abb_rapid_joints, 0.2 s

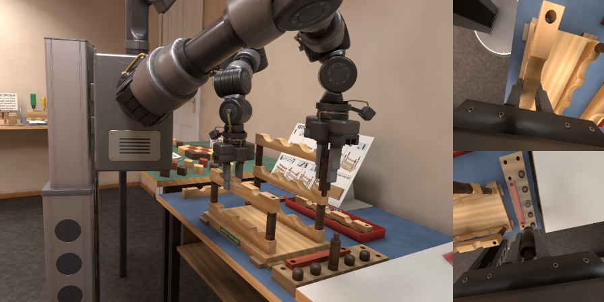R joints 136 49 -128 121 -74 24 -40, 440 -360 253, 0 0 -100, 27 -96 0, 22. L joints 111 -15 -102 116 -66 10 147, 314 -70 148, 0 0 -100, 96 28 0, 25. Torso joints 664. Base. Camera 44 -1050 439, 24 95 -19, 97 -24 5
T_ROB_R: MoveAbsJ [135.7,48.8,-128.1,121.1,-74.1,23.6,-40.1], vmax, fine, tool0;
T_ROB_R: g_MoveTo 22.0;
T_ROB_L: MoveAbsJ [110.7,-15.2,-101.6,115.9,-66.0,10.4,147.3], vmax, fine, tool0;
T_ROB_L: g_MoveTo 24.8;
Set_torso [664.1];
Set_base [0.0,0.0,0.0];

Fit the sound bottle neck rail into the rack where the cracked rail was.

T_ROB_R: g_MoveTo 0.4;
T_ROB_L: g_MoveTo 40.7;
